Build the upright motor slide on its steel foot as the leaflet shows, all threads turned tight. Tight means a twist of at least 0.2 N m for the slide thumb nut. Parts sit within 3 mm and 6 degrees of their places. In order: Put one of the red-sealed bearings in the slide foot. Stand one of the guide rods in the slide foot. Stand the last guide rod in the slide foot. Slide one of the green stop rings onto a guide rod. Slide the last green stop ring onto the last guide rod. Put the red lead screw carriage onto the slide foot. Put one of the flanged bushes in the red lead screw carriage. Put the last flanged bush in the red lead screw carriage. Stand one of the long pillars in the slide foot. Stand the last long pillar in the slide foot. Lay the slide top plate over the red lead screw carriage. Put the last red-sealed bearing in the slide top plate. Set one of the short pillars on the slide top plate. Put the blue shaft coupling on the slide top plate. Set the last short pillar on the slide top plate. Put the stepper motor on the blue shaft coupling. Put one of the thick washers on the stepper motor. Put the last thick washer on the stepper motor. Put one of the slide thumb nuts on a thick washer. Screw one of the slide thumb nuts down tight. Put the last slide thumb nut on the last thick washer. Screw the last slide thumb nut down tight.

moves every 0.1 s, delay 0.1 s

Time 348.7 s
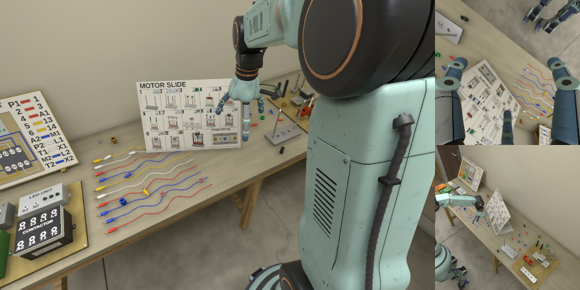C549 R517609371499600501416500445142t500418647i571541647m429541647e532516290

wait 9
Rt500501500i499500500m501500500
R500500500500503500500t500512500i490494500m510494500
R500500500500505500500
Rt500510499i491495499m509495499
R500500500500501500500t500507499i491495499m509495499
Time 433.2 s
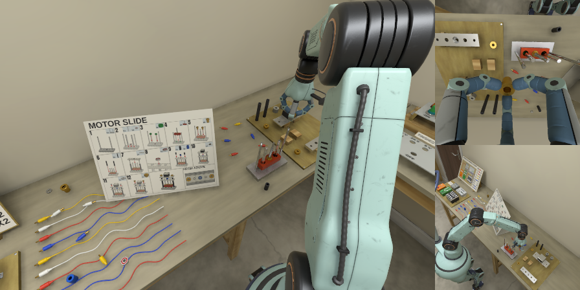C549 R567624394500600500400500492021t500481632i516508632m484508632e548531316

B510516499
B513522500
B517528500
B519531500
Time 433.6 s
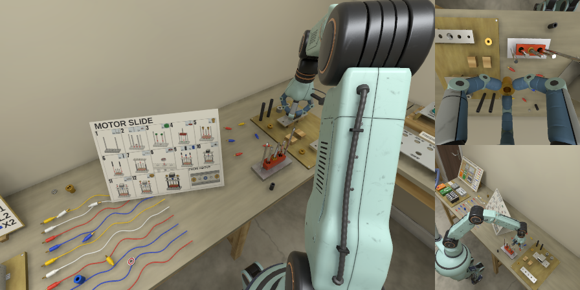C549 R566625394500600500400500492021t500481632i516508632m484508632e548531315

B520533500
B521534500
B520534499
B519532499
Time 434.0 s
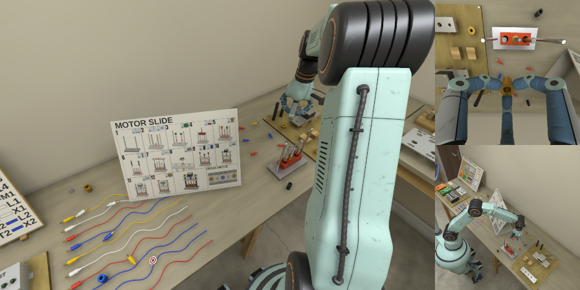C549 R566625394500600500400500492021t500481632i516508632m484508632e548531315

B518529500
B515524500
B511519500
B508513500
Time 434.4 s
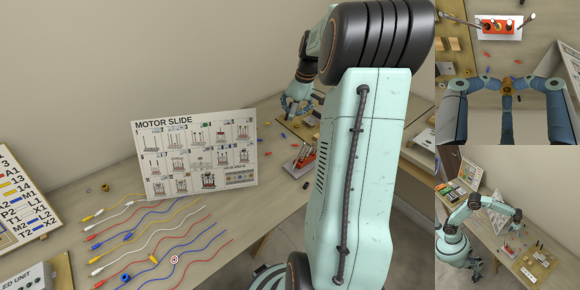C549 R567625394500600500400500492021t500481632i516508632m484508632e549531315

B504506500
hold
hold
hold
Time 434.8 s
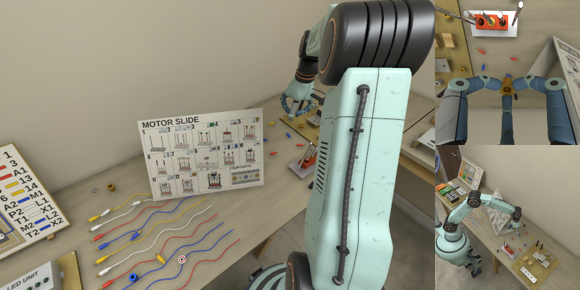C549 R567625394500600500400500492021t500481632i516508632m484508632e548531315

hold
hold
hold
hold
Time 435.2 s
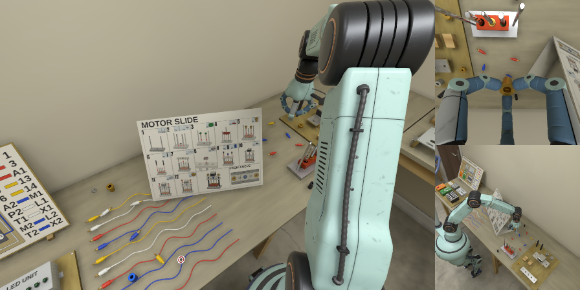C549 R567625394500600500400500492021t500481632i516508632m484508632e548531315

R506492497
R513486494
R526492489
R538503484
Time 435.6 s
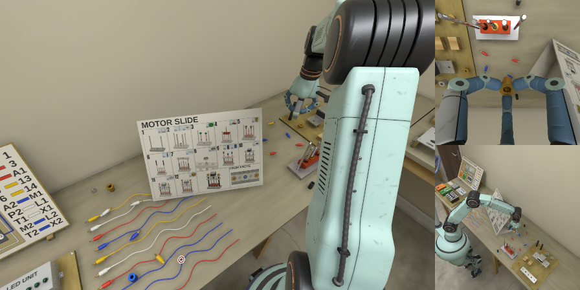C549 R571621393500600500400500492021t500481632i516508632m484508632e549530314

R544509481
R544511481t500505497i493496496
R543512481
R538514483m505497497
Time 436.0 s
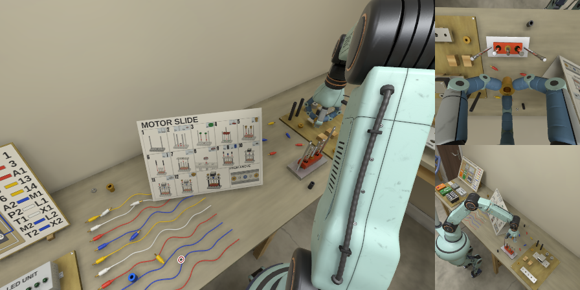C549 R589625385500600500400500492021t500481632i516509632m484508632e556529312

R527519488i494496496
R514521494m506497497
R505514498m505497497
hold
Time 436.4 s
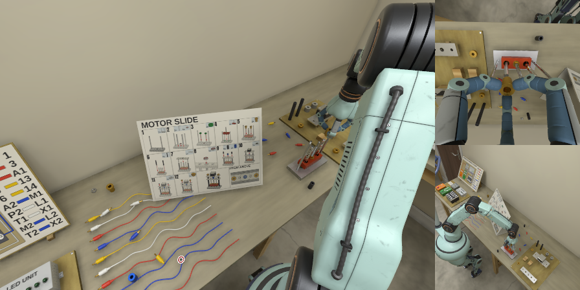C549 R600633380500600500400500492021t500481632i516509632m484508632e562531312

hold
hold
R500506502
R499512504
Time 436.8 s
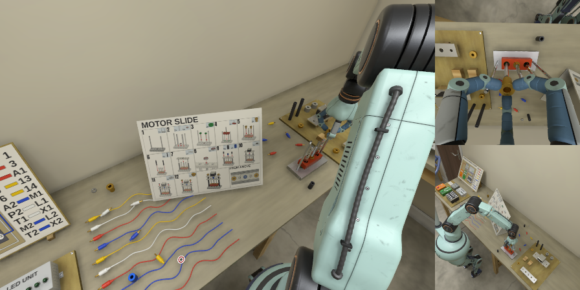C549 R600634381500600500400500492021t500481632i516509632m484508632e562531313

R499512504
R500509502
R500507500
R500506500
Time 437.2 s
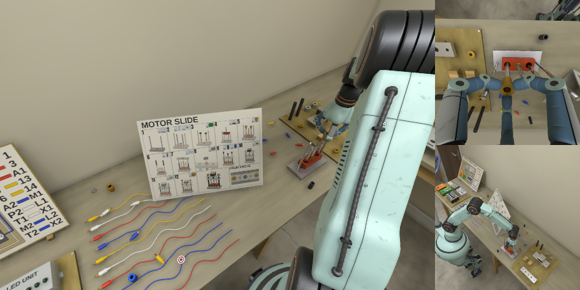C549 R600639382500600500400500492021t500481632i516509632m484508632e563533315

R500504500
hold
hold
hold
R500508500
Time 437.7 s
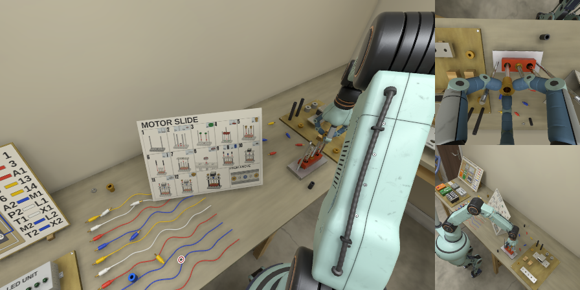C549 R599640382500600500400500492021t500481632i516509632m484508632e563534316

R500517500
R500522500
R500522500
R500518500
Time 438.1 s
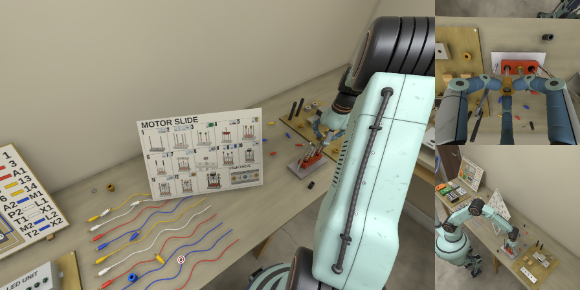C549 R599646382500600500400500492021t500481632i516509632m484508632e564536318

R500513500
R500506500
hold
hold
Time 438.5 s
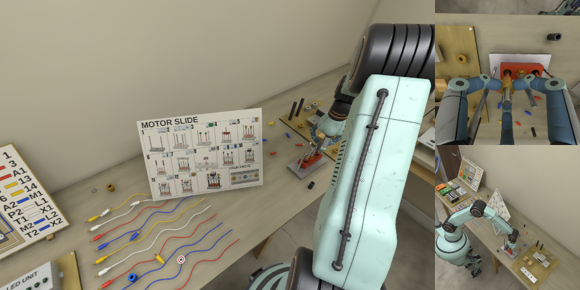C549 R599652382500600500400500492021t500481632i516509632m484508632e565539320

Ri495495497m506498497
Rt500503498i496496497m505499497
Rt500501499i499499499m502499499
Rt500499500i500501500m499500500
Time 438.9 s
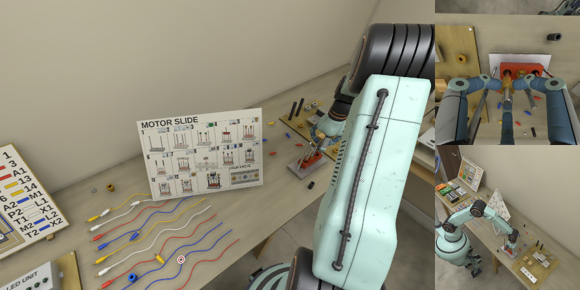C549 R599652382500600500400500492021t500480632i516508632m484509632e565539320

Rt500497500i502502500m497501500
Rt500495500i504502500m495502500
Rt500494500i505503500m494504500
Rt500497500
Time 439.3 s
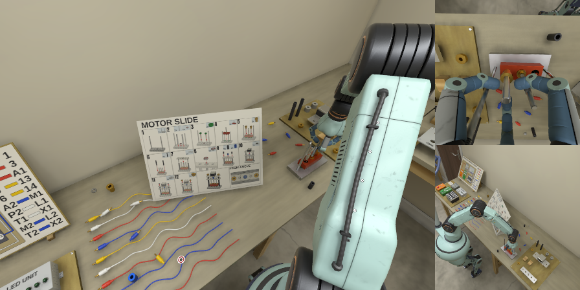C549 R599652382500600500400500492029t500476632i519511632m481510632e565539320

hold
R500499500m499501500
R500494500
R500486500
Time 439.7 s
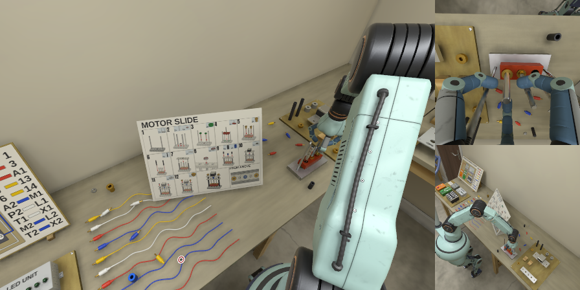C549 R599652382500600500400500492036t500474632i522513632m477513632e565539320

R500475500
R500465500
R496457498
R489453496
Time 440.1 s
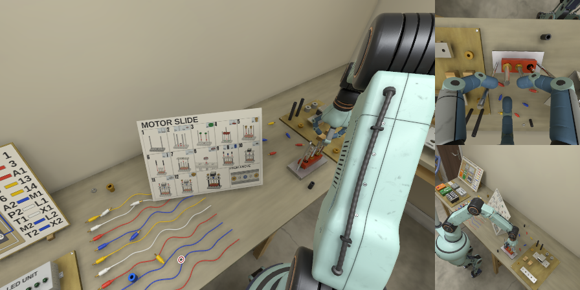C549 R599639382500600500400500492036t500474632i522513632m477513632e563534316

R477460492
R465471487
R456485484
R452498482
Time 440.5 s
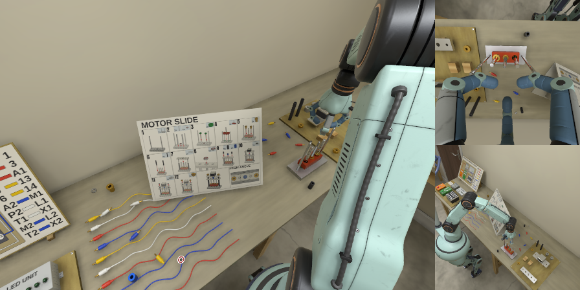C549 R587624377501600501400501492036t500474632i522513632m477513632e555525307

R451505482
R452507482
R452508481
R451508481
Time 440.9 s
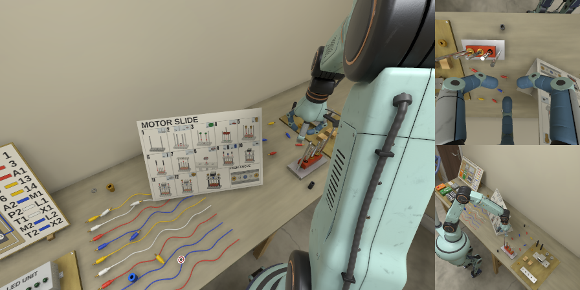C549 R566626369501600500400501492036t500474632i522513632m477513632e545519298

R452508482
R452508482
R453508482
R452508481499501501500
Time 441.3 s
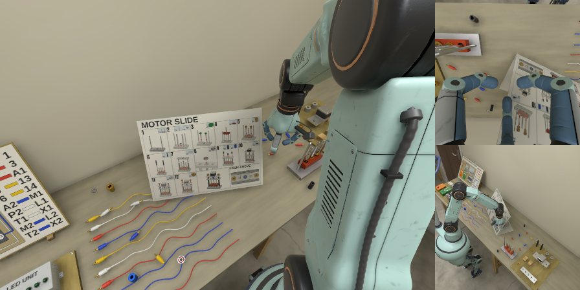C549 R545629360501600500400501492036t500474632i522513632m477513632e538516291

R452508482
R451508482
R451508482
R452508482
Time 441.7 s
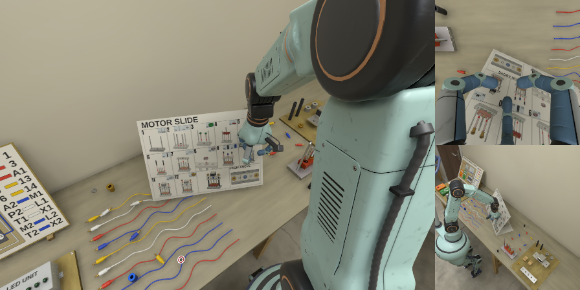C549 R523633352501600500400501493036t500474632i522513632m477513632e533515287

R452508482
R452508482500500501500
R452508482
R451508482
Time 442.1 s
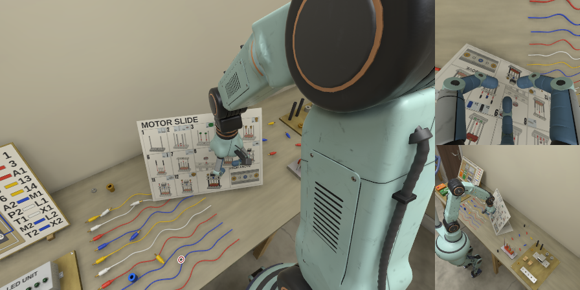C549 R502637344500600500400500493036t500474632i522513632m477513632e528515285

R452508483
R452508483500501500500
R451508483
R450508482500500501500
